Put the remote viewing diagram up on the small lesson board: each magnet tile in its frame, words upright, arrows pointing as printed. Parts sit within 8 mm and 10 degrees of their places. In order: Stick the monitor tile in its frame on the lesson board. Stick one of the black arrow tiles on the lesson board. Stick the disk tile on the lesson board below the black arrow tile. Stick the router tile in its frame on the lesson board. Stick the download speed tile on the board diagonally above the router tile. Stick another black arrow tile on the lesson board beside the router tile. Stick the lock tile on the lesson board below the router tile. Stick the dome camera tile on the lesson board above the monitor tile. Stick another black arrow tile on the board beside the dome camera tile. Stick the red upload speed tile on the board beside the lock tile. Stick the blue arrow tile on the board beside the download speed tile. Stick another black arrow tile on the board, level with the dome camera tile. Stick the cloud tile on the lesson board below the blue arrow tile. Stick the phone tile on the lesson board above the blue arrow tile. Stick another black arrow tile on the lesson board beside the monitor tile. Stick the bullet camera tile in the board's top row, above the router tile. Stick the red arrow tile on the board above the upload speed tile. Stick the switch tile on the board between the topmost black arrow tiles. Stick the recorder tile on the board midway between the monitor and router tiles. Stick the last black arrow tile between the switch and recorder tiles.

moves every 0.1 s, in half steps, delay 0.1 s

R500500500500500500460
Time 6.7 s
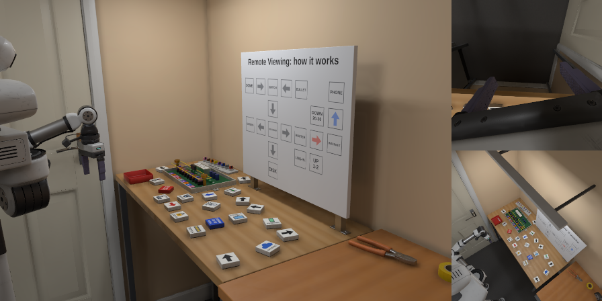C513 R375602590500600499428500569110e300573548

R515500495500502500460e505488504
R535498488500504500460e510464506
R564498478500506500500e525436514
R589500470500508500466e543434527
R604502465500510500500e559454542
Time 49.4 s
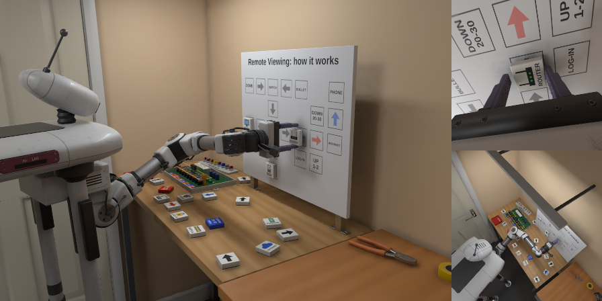C513 R558560553588502548498600500059e455577597

R507500503
R506500502
R506500502
R504504501
R500508500
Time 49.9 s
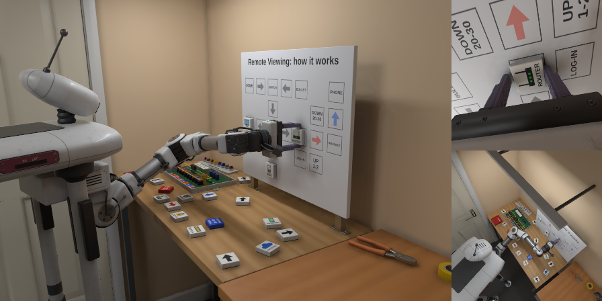C513 R560560554588502548498600500058e456577597

hold
R499502502
hold
hold
R487500491496500509505
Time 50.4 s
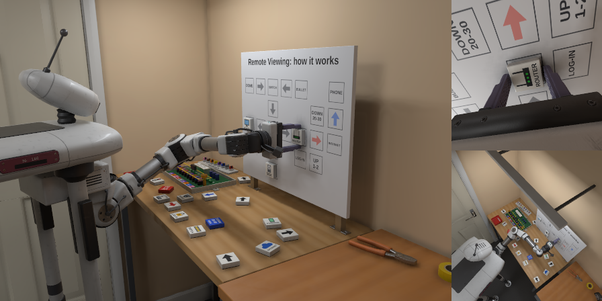C513 R560561554588501548498600500058e456578597

R470502482493502519500
R454512476488504525500
R442530478486502531500
R435542479484502535500
R434546481484502535500
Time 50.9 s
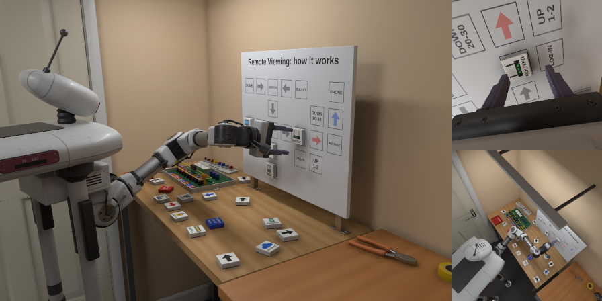C513 R549566549586523545478597491063e455576597

R436550484483502534500
R437552484484502535500
R437552484484502537500e508522507
R437552486484502537500e508522507
R437552486484502535500e492502510
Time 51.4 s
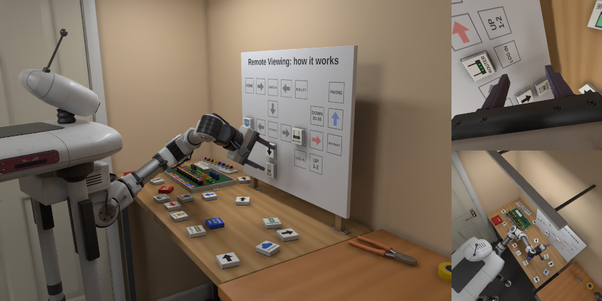C513 R532578545574555538449583479063e454578600

R437552486484502535500e475480514
R437550486484502535500e473478513
R439552487482502536500e477486515
R437554484482504536500e480494514
R437552484484504535500
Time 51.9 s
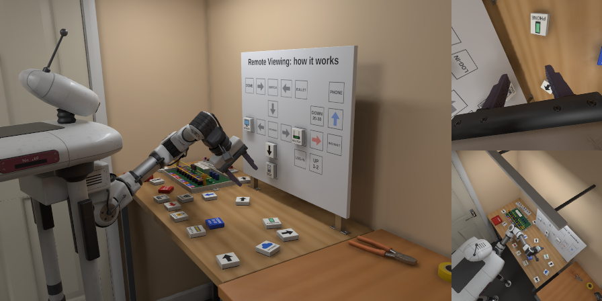C513 R517591542556578528428562471063e450576603

R439552487484502535500e497516514
R440554488484502537500e487506517
R439556487484502537500e489512517
R440556488484504535500e497526518
R447558488484504535500e490520520
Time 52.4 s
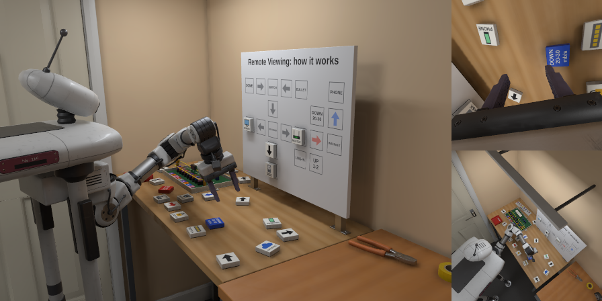C513 R499606538526596512410528466063e447578607

R450558489484502535500e489516517
R462550492487502529500e497524514
R477540493490502522500
R489524496493502512500
R496508499
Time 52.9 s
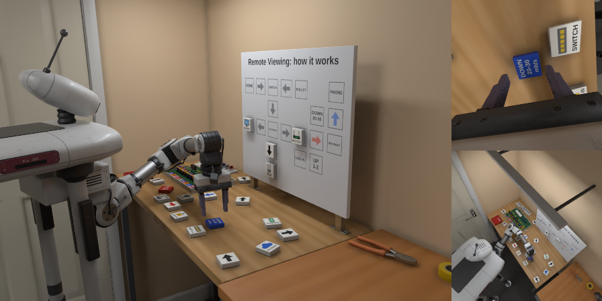C513 R489619536502600501406503466063e446585611

hold
hold
R502520501
R501538503502500501500
R501542503
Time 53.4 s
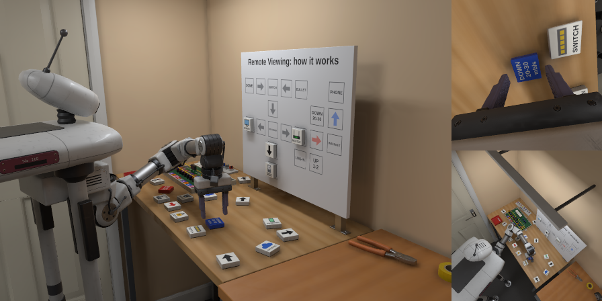C513 R489622536500600500406500466063e446586612

R502532501
R500518500
R500506500
hold
R500500500500500500478
hold
R500502500
hold
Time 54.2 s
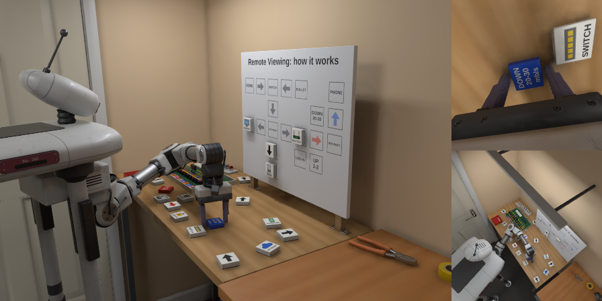C513 R489628536500600501406500466063e447589613

hold
hold
hold
hold
R503482499503498493490
R507460498506498483500
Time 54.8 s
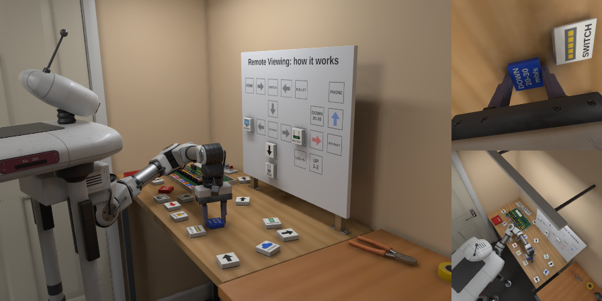C513 R489628536500600501406500466049e447590613

R522438498513498473500
R542428497517498468500
R557424496517496466500
R562424496516496465500
R563424497516498465500
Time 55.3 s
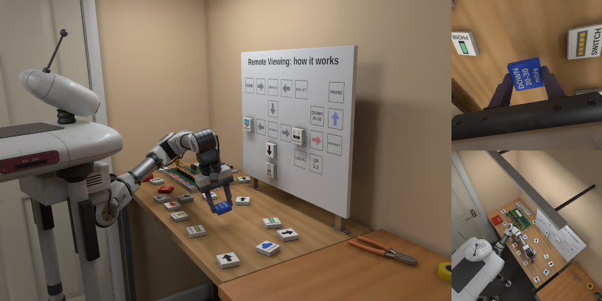C513 R495615535520597510409522466049e445577607

R564424495516498465500
R564424495518496464500e516474465
R562424494516496463500e526488467
R564426495516498465500e521486467
R564426495517498466500e521490467
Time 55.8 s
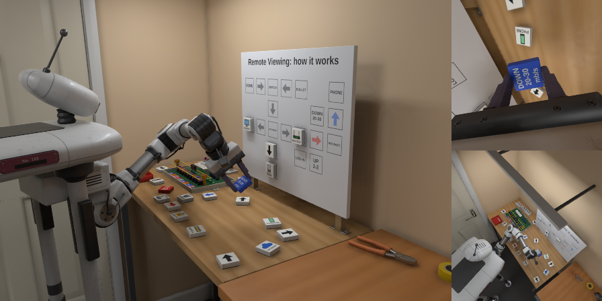C513 R514593534551582526424557469049e448568598

R564426495518496464500e522494466
R564426495516496463500e527502468
R563424497516498463500e522500470
R565426497516498465500e527504470
R565426497517496466500e531512469
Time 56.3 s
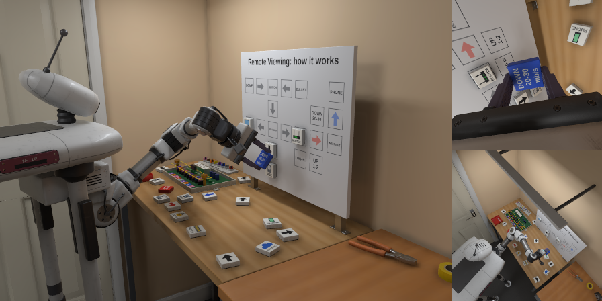C513 R531573533572557538447582478049e454566589

R565428497518496464500e531516469
R567430498516498463500e530520471
R568430501516498463500e522510472
R569432503516498465500e513498473
R569436505517498466500e507492475
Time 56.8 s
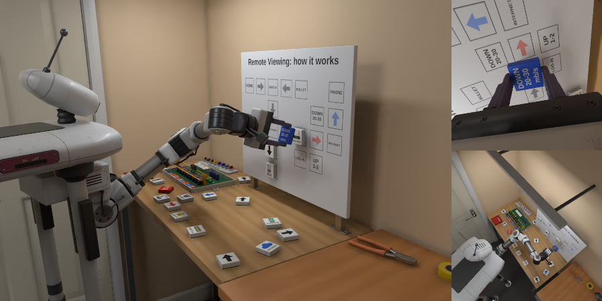C513 R549554532584526547476597490049e461569581

R559450508514498469500
R549468512511498476500
R540486518507500488500
R532496517
R519502512
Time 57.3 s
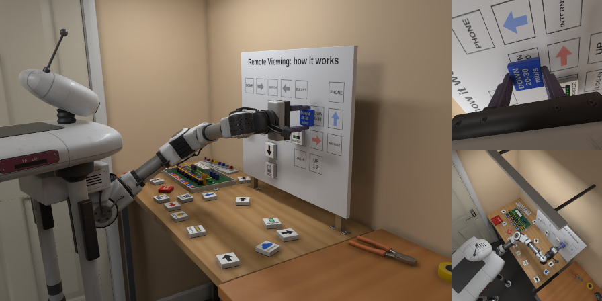C513 R564543535586501551499600501049e463568576

hold
R500500500
hold
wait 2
R503494499500500500510
R507490498498500499509
